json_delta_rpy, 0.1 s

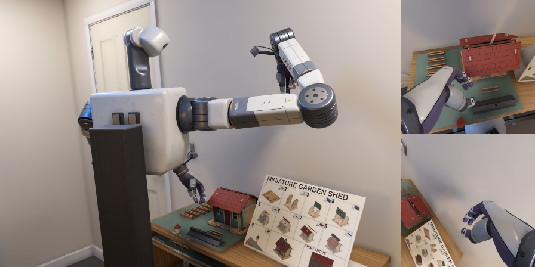R 363 -424 588, 0 0 -100, 100 0 0, 14, tips 15 32 124, 23 61 126, 6 61 125, -10 40 66, -21 39 59. L 389 -32 141, -46 -37 -81, -89 24 39, 25, tips 15 -27 125, 24 -67 125, 6 -67 125, -10 -40 66, -21 -39 59. Base. Camera -943 -630 668, 91 39 -15, 38 -92 -7

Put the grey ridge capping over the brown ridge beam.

{"left": {"position": {"x": -16.7, "y": -9.9, "z": -8.9}, "rotation": {"roll": 3.8, "pitch": -5.2, "yaw": -2.5}}}
